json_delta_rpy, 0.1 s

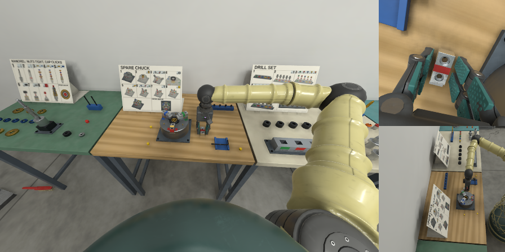R 598 -227 892, 1 0 -100, 31 95 0, 38. Base. Head -15 45. Camera 129 -22 1425, 68 -18 -71, -26 -97 0

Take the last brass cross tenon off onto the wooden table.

{"arm": {"position": {"x": -0.8, "y": 2.0, "z": 11.8}}}
